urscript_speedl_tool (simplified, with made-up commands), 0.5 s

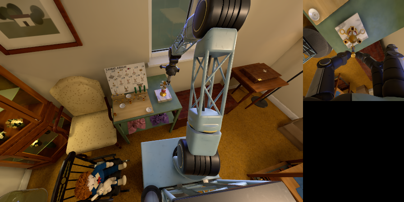R 167 706 742, -1 100 3, 31 -3 95, 9, tips 0 -18 175, 30 103 173, 0 14 177, -30 100 174. Base. Head -7 54. Camera 1741, 0 81 58, 100 0 0

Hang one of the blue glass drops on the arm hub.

speedl(in_tool([0.000, -0.001, 0.013, 0.00, 0.00, 0.00]), a=5)
rq_move(255)
set_thumb([0.000, 0.000, 0.000])
set_index([0.000, 0.000, 0.000])
set_middle([0.000, 0.000, 0.000])
set_ring([0.000, 0.000, 0.000])
set_base([0.000, 0.000, 0.000])
set_head([0.00, 0.00])
